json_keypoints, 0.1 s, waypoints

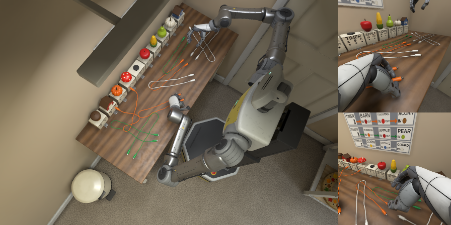R 518 -333 203, 0 54 -84, 100 0 0, 40, tips 14 23 134, 25 79 135, 6 79 135, -11 80 131. L 418 -29 3, -29 -46 -84, -84 54 0, 3, tips 17 -37 121, 19 -65 123, 7 -47 80, -11 -43 72. Base. Camera 302 523 1513, 9 -28 -96, -87 -49 6
{"right": {"points": [518.4, -397.8, 303.3, 488.3, -332.7, 202.6, 547.9, -332.5, 202.6], "thumb": [14.0, 22.9, 134.2], "index": [24.7, 78.6, 135.2], "middle": [6.5, 78.8, 135.2], "ring": [-11.3, 79.7, 131.4]}, "left": {"points": [453.1, 26.3, 103.5, 408.2, -22.3, 2.8, 427.6, -34.8, 2.8], "thumb": [17.5, -36.7, 121.3], "index": [18.9, -64.9, 122.9], "middle": [6.6, -47.1, 80.2], "ring": [-10.8, -43.3, 71.5]}, "base": [0.0, 0.0, 0.000]}

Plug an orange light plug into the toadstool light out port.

{"right": {"points": [518.6, -397.5, 303.4, 489.2, -332.7, 202.4, 548.0, -332.5, 202.5], "thumb": [13.9, 23.2, 134.2], "index": [24.7, 78.7, 135.2], "middle": [6.5, 78.2, 134.8], "ring": [-11.3, 79.5, 131.4]}, "left": {"points": [453.1, 26.0, 99.9, 407.0, -21.6, -0.9, 427.9, -35.5, -0.8], "thumb": [17.4, -35.6, 122.3], "index": [18.8, -64.9, 123.9], "middle": [6.5, -47.3, 80.5], "ring": [-10.8, -43.3, 71.7]}}
